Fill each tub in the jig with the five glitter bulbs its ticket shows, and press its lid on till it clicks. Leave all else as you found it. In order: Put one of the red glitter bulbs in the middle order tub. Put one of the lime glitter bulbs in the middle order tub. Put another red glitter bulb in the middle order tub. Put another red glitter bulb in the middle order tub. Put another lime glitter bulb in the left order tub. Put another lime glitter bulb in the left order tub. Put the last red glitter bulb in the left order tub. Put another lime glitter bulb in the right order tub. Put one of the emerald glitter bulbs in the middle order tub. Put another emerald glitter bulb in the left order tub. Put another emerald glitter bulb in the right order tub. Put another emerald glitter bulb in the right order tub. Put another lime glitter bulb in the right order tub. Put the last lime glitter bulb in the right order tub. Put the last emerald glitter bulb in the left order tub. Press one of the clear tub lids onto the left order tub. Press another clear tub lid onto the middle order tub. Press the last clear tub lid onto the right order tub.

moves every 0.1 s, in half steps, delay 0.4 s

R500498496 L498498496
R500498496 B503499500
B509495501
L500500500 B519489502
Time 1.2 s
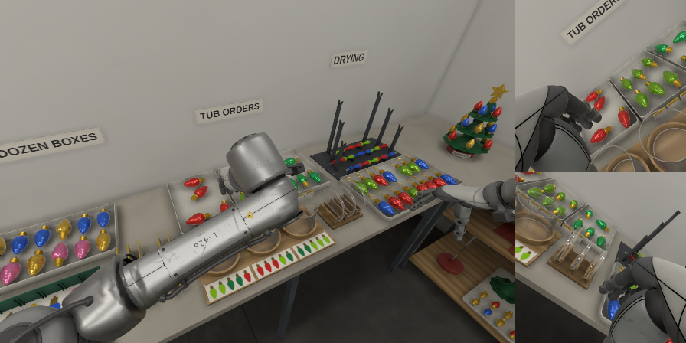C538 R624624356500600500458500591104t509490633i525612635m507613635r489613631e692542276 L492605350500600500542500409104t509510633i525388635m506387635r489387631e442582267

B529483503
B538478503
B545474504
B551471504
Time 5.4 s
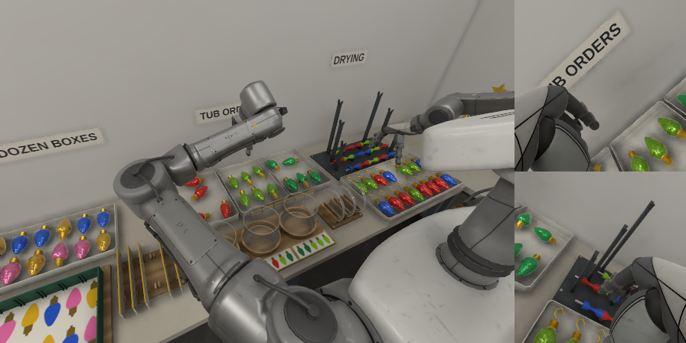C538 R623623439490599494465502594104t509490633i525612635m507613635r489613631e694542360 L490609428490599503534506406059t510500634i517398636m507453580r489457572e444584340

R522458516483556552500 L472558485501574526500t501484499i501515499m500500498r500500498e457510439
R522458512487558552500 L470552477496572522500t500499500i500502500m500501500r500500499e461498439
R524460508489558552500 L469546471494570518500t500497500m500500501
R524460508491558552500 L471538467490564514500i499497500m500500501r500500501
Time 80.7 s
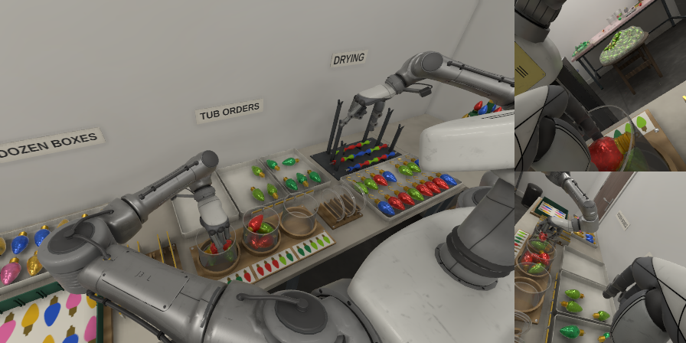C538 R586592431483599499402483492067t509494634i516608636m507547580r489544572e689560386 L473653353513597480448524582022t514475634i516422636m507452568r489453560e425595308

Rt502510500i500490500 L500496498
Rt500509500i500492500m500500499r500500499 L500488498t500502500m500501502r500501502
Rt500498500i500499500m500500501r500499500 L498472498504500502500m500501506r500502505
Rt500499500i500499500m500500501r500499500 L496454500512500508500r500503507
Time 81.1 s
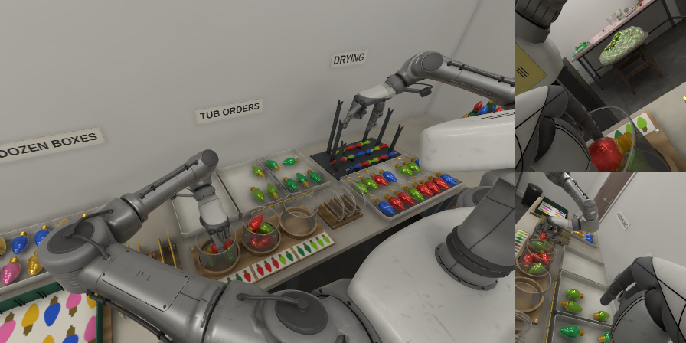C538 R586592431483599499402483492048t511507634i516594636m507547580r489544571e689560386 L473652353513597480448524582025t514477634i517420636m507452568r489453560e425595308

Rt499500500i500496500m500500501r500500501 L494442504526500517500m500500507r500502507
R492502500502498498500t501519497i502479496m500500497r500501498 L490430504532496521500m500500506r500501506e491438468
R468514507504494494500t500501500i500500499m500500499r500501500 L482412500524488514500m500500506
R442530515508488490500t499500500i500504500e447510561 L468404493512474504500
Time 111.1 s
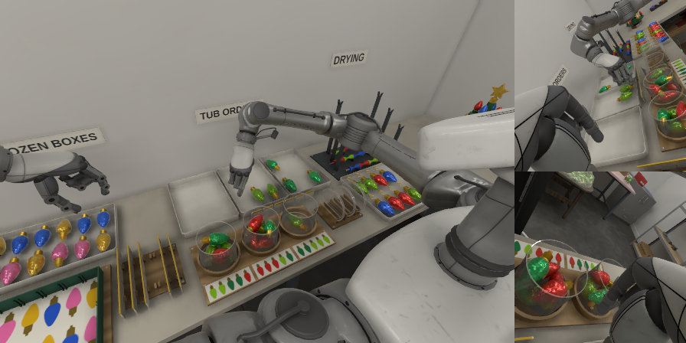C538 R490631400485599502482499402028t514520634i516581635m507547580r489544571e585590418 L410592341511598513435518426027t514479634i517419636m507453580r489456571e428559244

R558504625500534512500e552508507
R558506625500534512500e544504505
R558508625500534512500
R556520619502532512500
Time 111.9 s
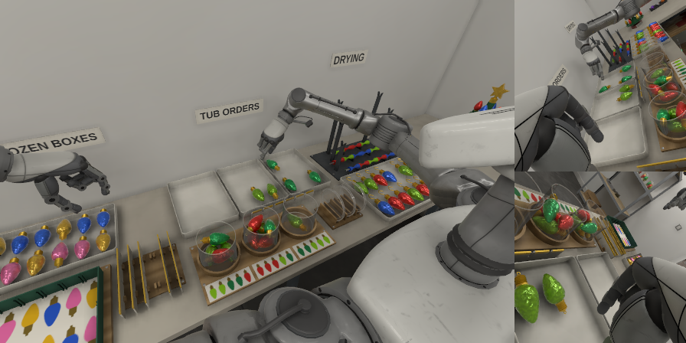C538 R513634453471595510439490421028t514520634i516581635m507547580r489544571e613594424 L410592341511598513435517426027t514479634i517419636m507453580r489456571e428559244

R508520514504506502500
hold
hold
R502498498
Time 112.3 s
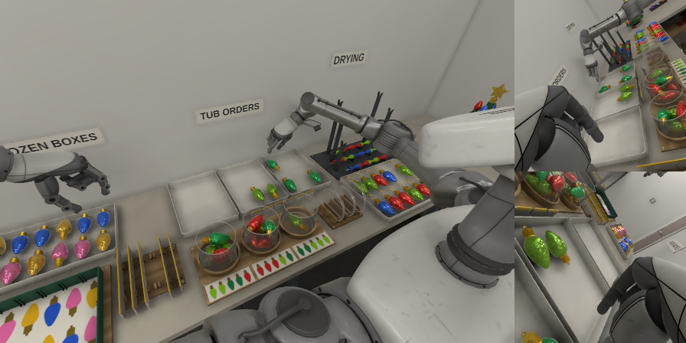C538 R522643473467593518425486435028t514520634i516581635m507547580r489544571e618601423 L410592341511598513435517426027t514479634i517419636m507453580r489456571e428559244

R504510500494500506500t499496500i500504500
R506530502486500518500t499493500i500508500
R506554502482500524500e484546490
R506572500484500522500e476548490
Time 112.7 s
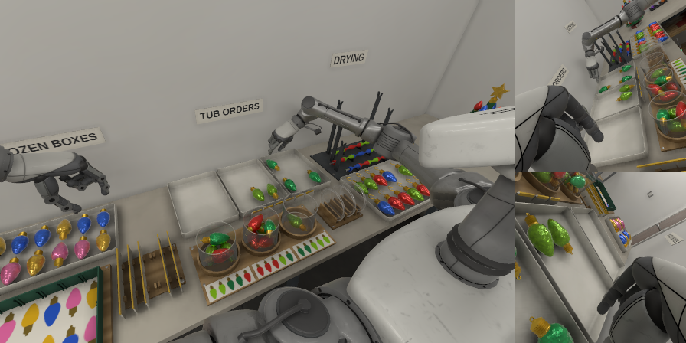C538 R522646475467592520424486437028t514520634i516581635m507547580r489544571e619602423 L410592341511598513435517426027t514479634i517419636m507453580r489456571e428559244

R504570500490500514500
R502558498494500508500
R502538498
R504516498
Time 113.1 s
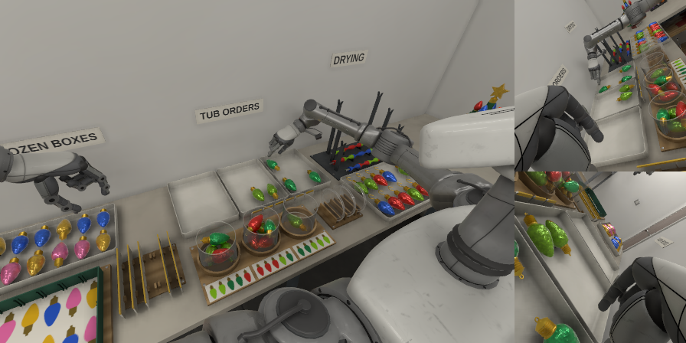C538 R523652475458590513425474439036t513515634i516587635m507547580r489544571e618608422 L410592341511598513435517426027t514479634i517419636m507453580r489456571e428559244

hold
hold
hold
Rt501504500i500496500
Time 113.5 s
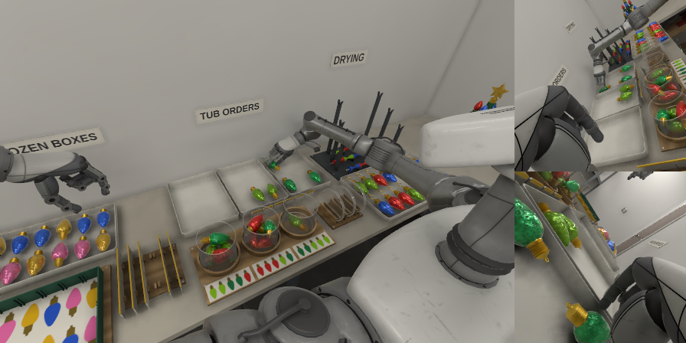C538 R522664475452587507428465440038t512513634i516589635m507547580r489544571e613615420 L410592341511598513435517426027t514479634i517419636m507453580r489456571e428559244

Rt501507500i500493500
Rt502510500i500490500
Rt501509500i500489500
Rt501508500i500493500
Rt501506500i500495500
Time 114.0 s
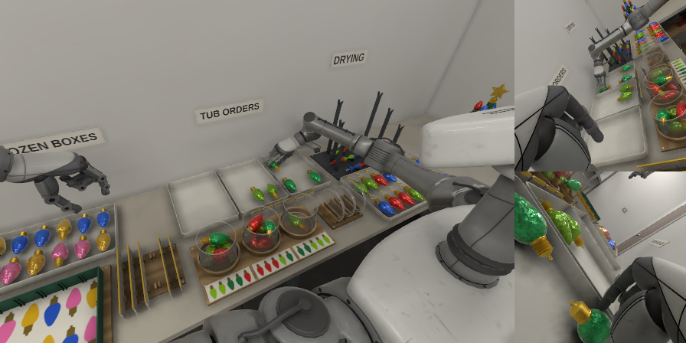C538 R523665475452588508427466440036t513515634i516587635m507547580r489544571e613615420 L410592341511598513435517426027t514479634i517419636m507453580r489456571e428559244

Rt499498500
Rt500502499i501492498m500500498r500500498
Rt500507498i502487497m500500496r500500497
Rt500511497r500500497
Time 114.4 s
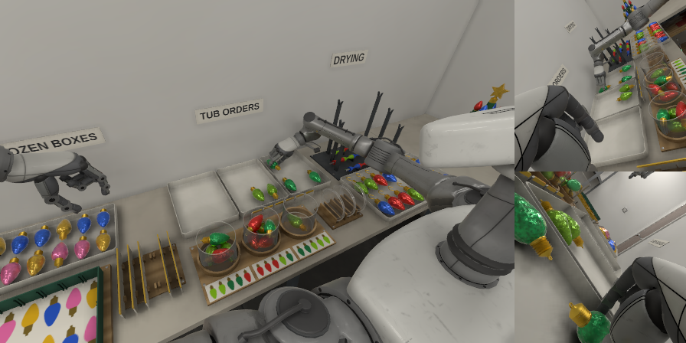C538 R523665475452588508427466440022t514524634i516577636m507547580r489544571e613615420 L410592341511598513435517426027t514479634i517419636m507453580r489456571e428559244

Rt501514498i501489498m500500497r500500497
Rt501513498m500500497r500500497
Rt501513498m500500497r500500497
Rt501512497i501488497m500500497r500500497
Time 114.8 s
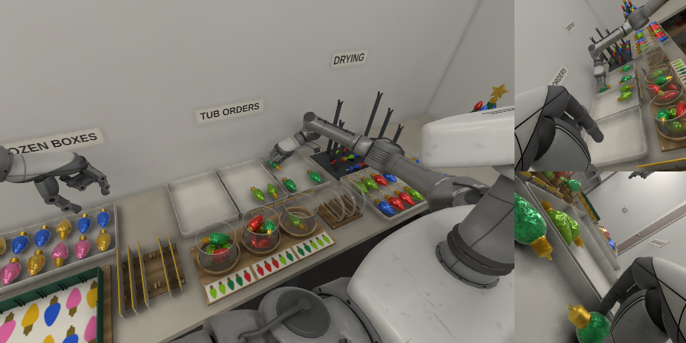C538 R523665475452588508427466440021t514523634i517574635m507547577r489544569e613615420 L410592341511598513435517426027t514479634i517419636m507453580r489456571e428559244

Rt501512497m500500497r500501497
R502482498t501512497m500500497r500501497
R502452498t501512498m500500497r500501497
R502416498500500498500t501512498m500500497r500501498
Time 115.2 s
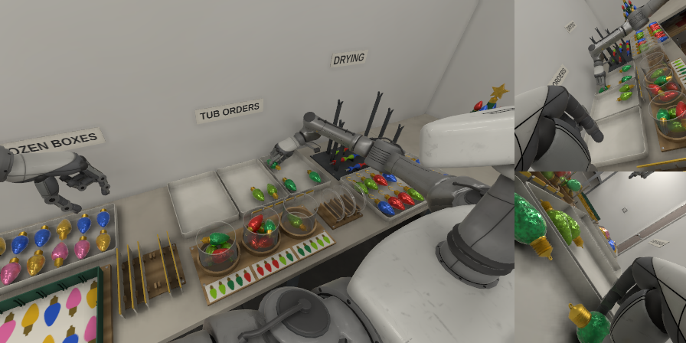C538 R523665475452588508427466440020t514524634i516575635m507547574r489544565e613615420 L410592341511598513435517426027t514479634i517419636m507453580r489456571e428559244

R504386496500500496500t501512498m500501497e512440516
R504374478498498492500t501512498r499502499
R509376452498496486500t501512498
R514404418498494482500t501512498
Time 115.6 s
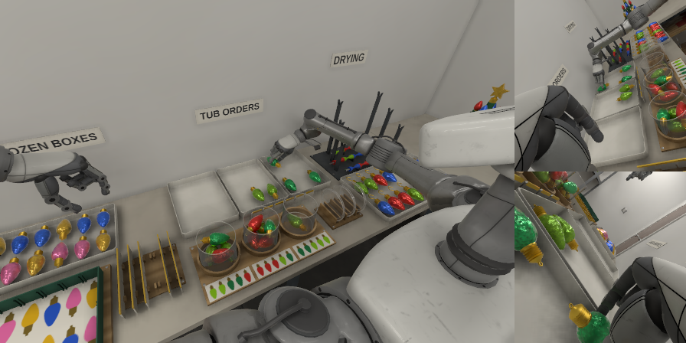C538 R523659475453588508427466440021t514524634i516575635m507548570r489545562e615614420 L410592341511598513435517426027t514479634i517419636m507453580r489456571e428559244

R520442388498494480500t501512498e566462499
R525474368496494480500t501512498e568470495
R527488360494494480500t501512498e560472493
R525494358494494480500t501512498e548470493
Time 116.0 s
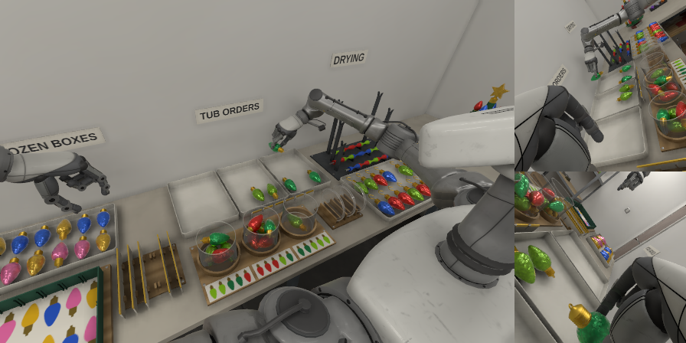C538 R524635469460591507426472439021t514524634i516574635m507548568r489547560e621601423 L410592341512598513435517426027t514479634i517419636m507453580r489456571e428559244

R525498358496494480500t501512498
R525498360496494480500t501512498
R525496360496494480500t501512498
R525496360496494480500t501513498e506474498
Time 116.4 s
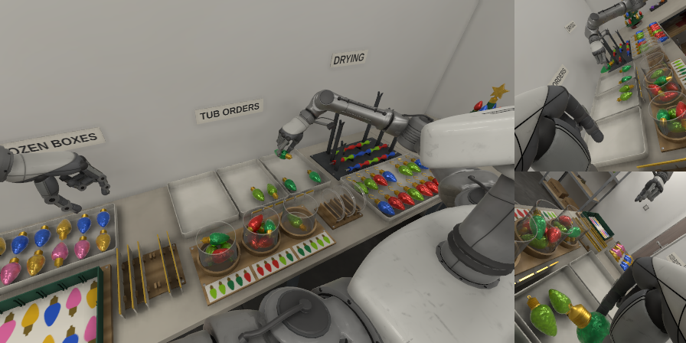C538 R529630442473596504424482437021t514524634i516574635m507548568r488547560e636594422 L410592341512598513435517426027t514479634i517419636m507453580r489456571e428559244

R525498358494494480500t501513498e496468500
R520510376496494482500t501512498e484484504
R516532402496496486500t501512497e480508506
R511550438498498490500t501512497e484520506 Le498500504
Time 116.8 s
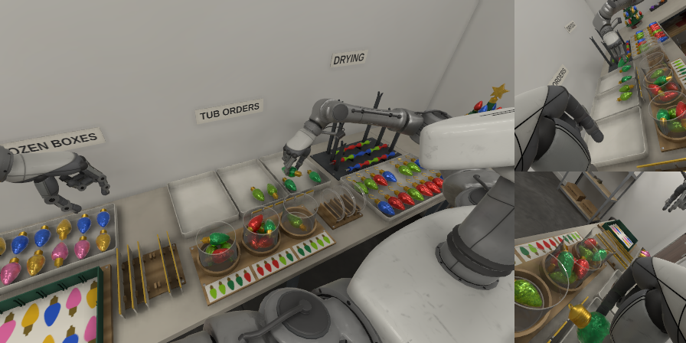C538 R534629414487599503425492435021t514524634i516574635m507548568r488547560e643588421 L410592341511598513435517426027t514479634i517419636m507453580r489456571e427560244

R509560472500498492500t501512497e488522504
R506558494506498490500t500512498e478520506
R506552502514500484500t500512498e470514507
R506550502518500480500t500512498e460510509
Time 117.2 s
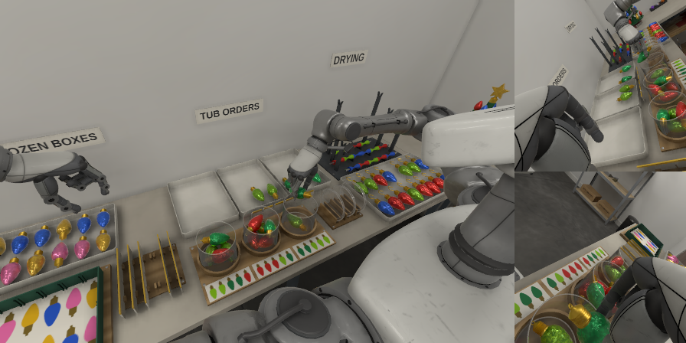C538 R538633391499600501426500432021t514524634i516574635m507548568r488547560e642584421 L410592341512598513435517426027t514479634i517419636m507453580r489456571e427559244

R506548504520500480500t500513498
R506540504518500484500t500513498
R506530502514500488500t500513498
R504516500508500492500t500512497
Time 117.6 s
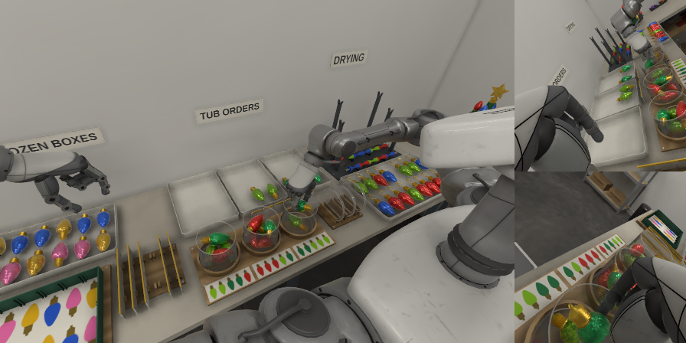C538 R539645390509599507427511433021t514524634i516574635m507548568r488547560e638588422 L410592341511598513435517426027t514479634i517419636m507453580r489456571e427560244

R504506500t500512497
Rt500512497
Rt500512498
Rt500512498
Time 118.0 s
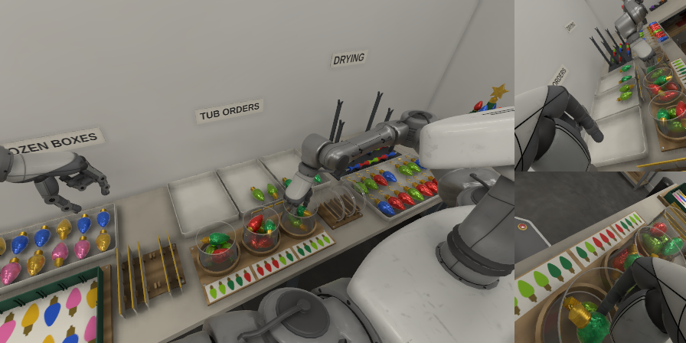C538 R540653391520596518429527435021t514524634i516574635m507548568r488547560e631589423 L410592341511598513435517426027t514479634i517419636m507453580r489456571e427560244

Rt500506499i501494499
Rt500500499i500500501
R502496500t500499500i500501500
hold
R502494500t500499500i500501499
Rt500499500
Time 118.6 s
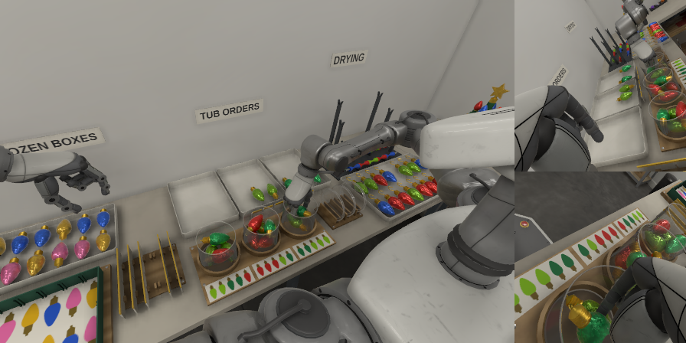C538 R540654391520596519429528435021t514524634i516574635m507548568r488547560e630589423 L410592341511598513435517426027t514479634i517419636m507453580r489456571e427560244

R502496498t500497500i500503500
R502496498t500498500
R502486498t500499500i500503500m500499504r500499503
R502470498498500504500m500499506r501497507
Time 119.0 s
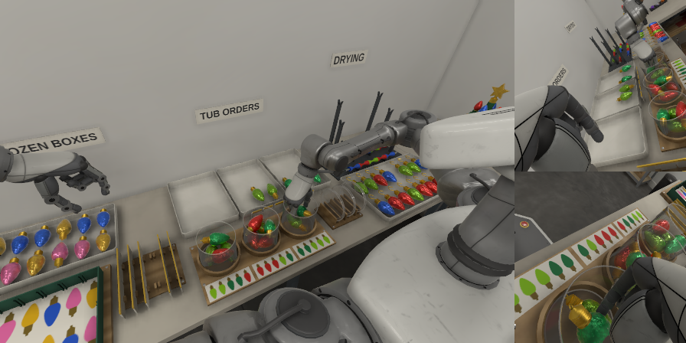C538 R540653391520596519429528435024t514522634i516576635m507548568r488547560e630589423 L410592341511598513435517426027t514479634i517419636m507453580r489456571e427560244

R500454496490500512500i500502500m500499506r501497507
R498444494478500524500m500500507r501498507
R498434494471500529500m500500506
R500422500478500524500m499500505r500500503
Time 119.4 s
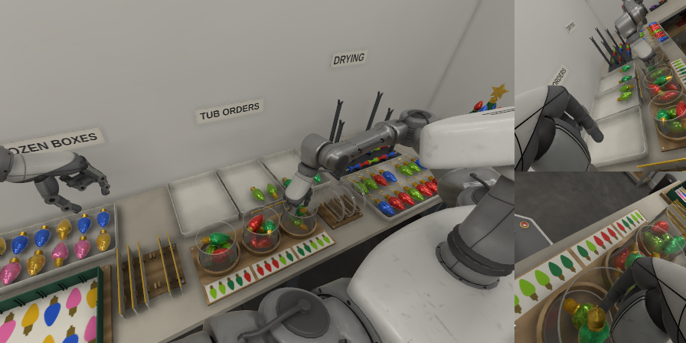C538 R540652391520596519429528435028t514520634i516579635m507548568r488547561e630588423 L410592341511598513435517426027t514479634i517419636m507453580r489456571e427560244

R509426526488504512500
R525450566500510498500m500500502r500500501
R540478599506514488500m500500501e526470491
R546498615510514484500e520478492
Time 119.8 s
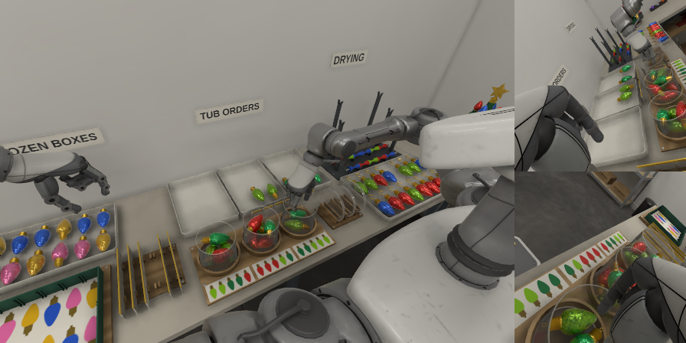C538 R539641390507600507427509432028t514520634i516581635m507547577r490543569e638586422 L410592341511598513435517426027t514479634i517419636m507453580r489456571e427560244

R548508621512516482500e514486494
R548512621512516482500e510492496
R548514621514516482500
R548516621514516482500
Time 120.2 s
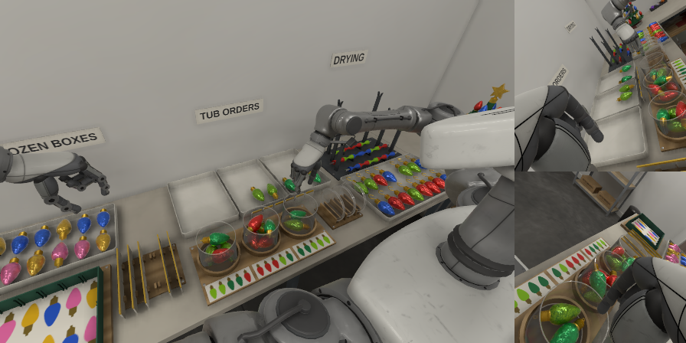C538 R543631401505600504423506436028t514520634i516581635m507547580r490544571e645581420 L410592341511598513435517426027t514479634i517419636m507453580r489456571e427560244

R548528617512516482500
R544544609512514484500
R536556591510510488500
R529556567508506492500
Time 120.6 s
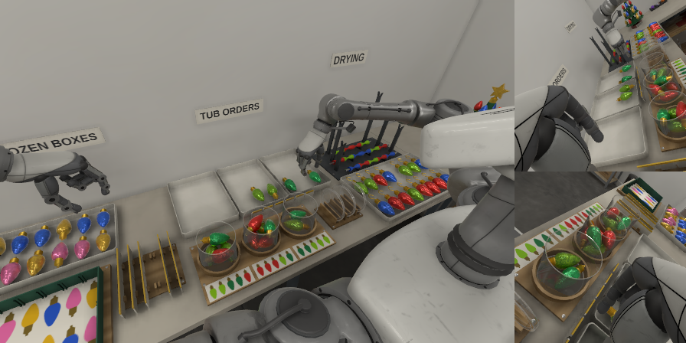C538 R553632426517598510418520446028t514520634i516581635m507547580r490544571e648578419 L410592341511598513435517426027t514479634i517419636m507453580r489456571e427559244

R517542540
R510522516
R504504502502500498500
R502500498
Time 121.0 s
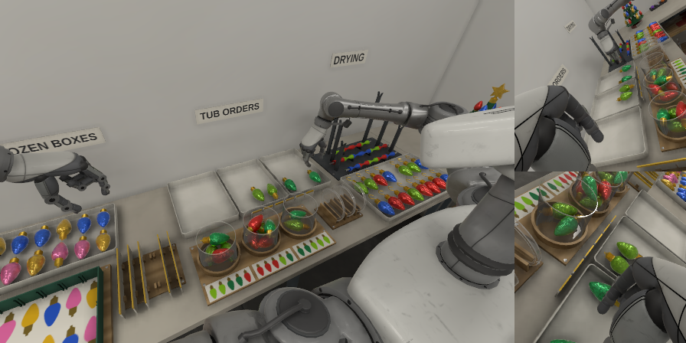C538 R562640448528595514416531456028t514520634i516581635m507547580r490544571e646581419 L410592341511598513435517426027t514479634i517419636m507453580r489456571e427559244

hold
R502514500t499496500i500504500e494504502
R502540502t499493500i500507500e494516502
R502562502e490526504
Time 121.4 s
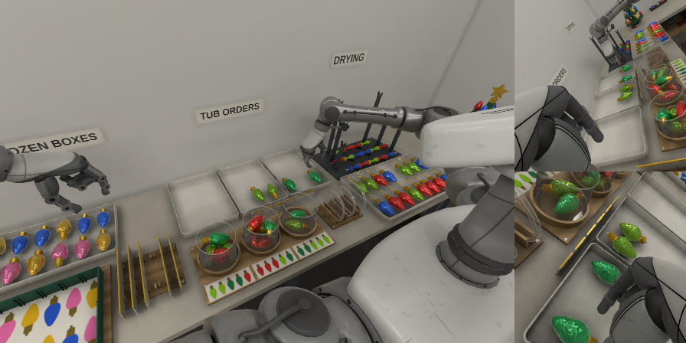C538 R564646454531594515416534458028t514520634i516581635m507547580r490544571e646584420 L410592341511598513435517426027t514479634i517419636m507453580r489456571e428559244

R504570500
R504564500
R502552500500498502500
R502534498
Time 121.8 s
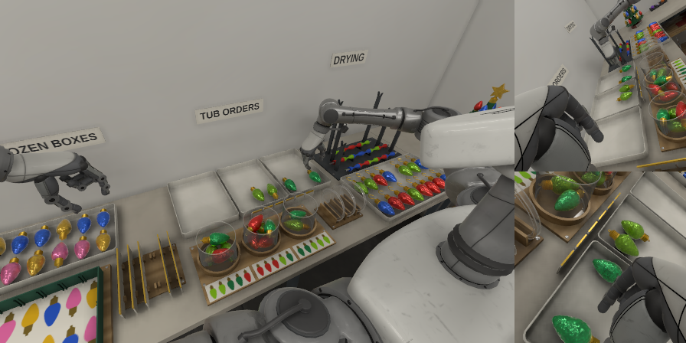C538 R564649454531594515416535458032t513517634i516584635m507547580r490544571e645585420 L410592341511598513435517426027t514479634i517419636m507453580r489456571e427559244

R502514498
hold
hold
Rt500502500i500498500
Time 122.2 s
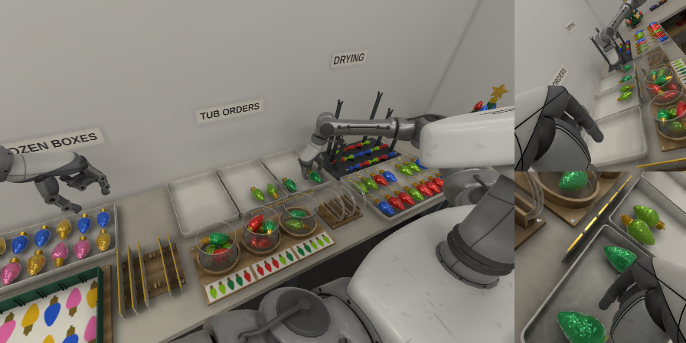C538 R564663454531594515416534457038t512513634i516588635m506547580r490544571e644591420 L410592341511598513435517426027t514479634i517419636m507453580r489456571e427560244

Rt501506500i500495500
Rt501509500i500491500
Rt501510500i500489500
Rt501508500i500489500
Rt501507500i500496500
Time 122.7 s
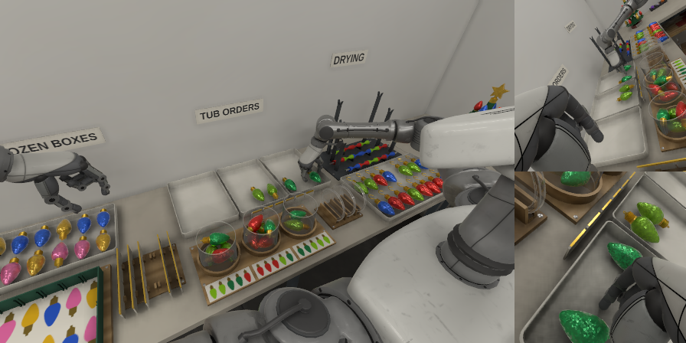C538 R564665454530594515416534457037t513514634i516587635m506547580r490544571e644593420 L410592341511598513435517426027t514479634i517419636m507453580r489456571e427560244

Rt499496500i500501500
Rt500501499i501496499m500500499
Rt500506498i501490498m500500497r500500497
Rt501513498i502486497
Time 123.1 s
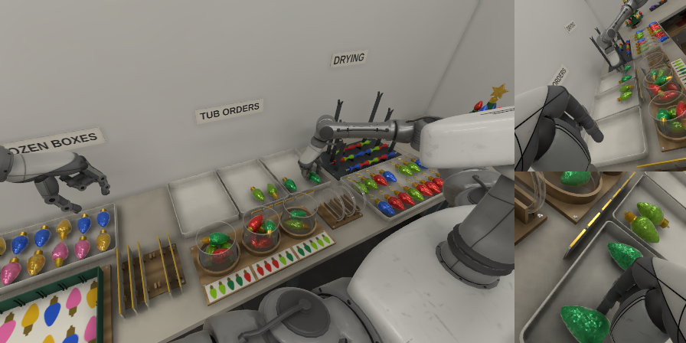C538 R564665454530594515416534457022t514523634i516577635m507547580r490544571e644593420 L410592341511598513435517426027t514479634i517419636m507453580r489456571e427560244

Rt501512498i501488498m500500497r500500497
Rt501512498m500500497r500500497
Rt501512498i501488498m500500497r500500497
Rt500512498m500500497r500500497
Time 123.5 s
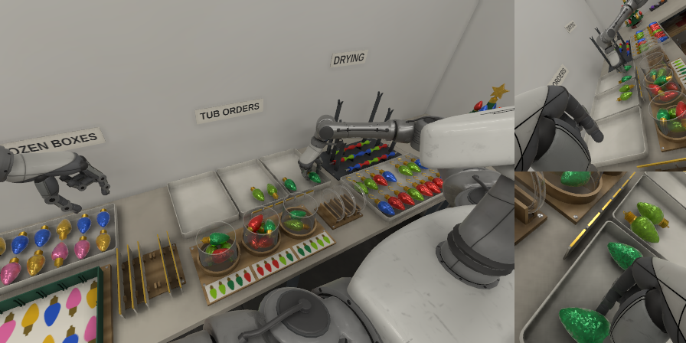C538 R564665454530594515416534457021t514523633i517575635m507547578r490544569e644593420 L410592341511598513435517426027t514479634i517419636m507453580r489456571e427560244

Rt500512498m500500497r500500497
R502494500t500512498m500500497r500501497
R502472500t500512498m500500497r500501497
R502442498t500512498m500500497
